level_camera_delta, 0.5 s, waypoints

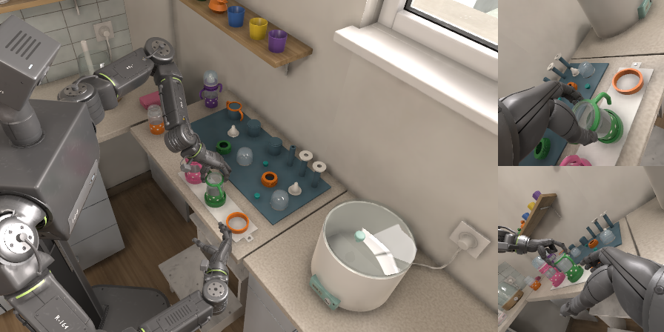R -69 938 629, -60 14 79, 79 0 61, 76, tips 13 -5 104, 18 84 106, 3 84 106, -10 84 102, -23 82 89. L -64 919 825, 0 100 0, -98 0 -18, 54, tips 12 -5 105, 20 -72 105, 5 -72 105, -9 -35 47, -18 -35 43. Base. Camera 1028, 4 72 69, 100 -5 0

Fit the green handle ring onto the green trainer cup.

R500500500500500500501t500499500i500500500m500500500r500500500l500501500 L500509500500500500485t502484499i500508500m500509498r500499499l500499500 B500500500
